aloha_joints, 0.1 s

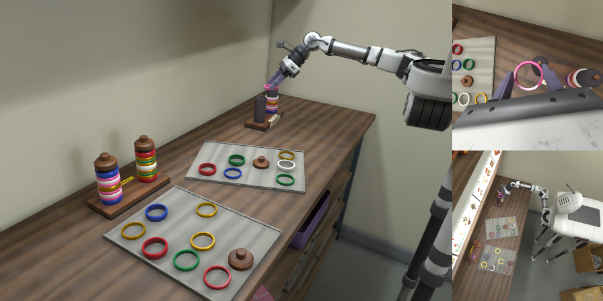R joints 82 92 -83 90 -70 62 -28, 801 -257 197, 53 36 -77, 55 -84 -1, 57. Torso joints 645. Base. Camera 241 943 588, 48 -74 -47, -83 -55 3
[1.433, 1.606, -1.443, 1.568, -1.213, 1.080, -0.495, 0.52, 0.645, 0.000, 0.000, 0.000]

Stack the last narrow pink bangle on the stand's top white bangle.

[1.390, 1.598, -1.455, 1.412, -1.228, 1.079, -0.530, 0.50, 0.645, 0.000, 0.000, 0.000]
